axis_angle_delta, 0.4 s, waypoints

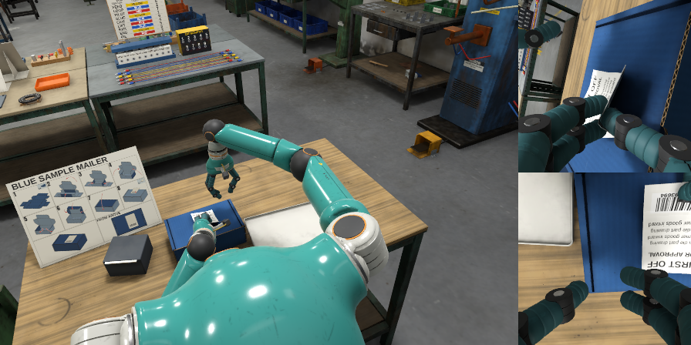R 570 -110 981, 1 1 -100, 0 100 1, 26, tips 0 -22 145, 12 21 146, -12 21 147. L 488 -21 937, 84 -23 -49, -53 -18 -83, 0, tips 0 5 145, 12 -5 146, -12 -5 146. Base. Camera -356 87 1739, 76 -27 -59, -38 -92 -7

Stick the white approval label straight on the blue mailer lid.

right position: -0.1 7.9 -3.7; rotation: -0.64 -0.01 0.76 0.3; gripper: 2.7; thumb: 0.0 0.0 0.0; index: 0.0 0.0 0.0; middle: 0.0 0.0 0.0
left position: 0.1 0.2 0.0; rotation: -0.81 -0.11 -0.57 0.1; thumb: 0.0 -0.6 -0.2; index: 0.0 0.4 -0.1; middle: 0.0 0.5 -0.2
base: 0.0 0.0 0.0
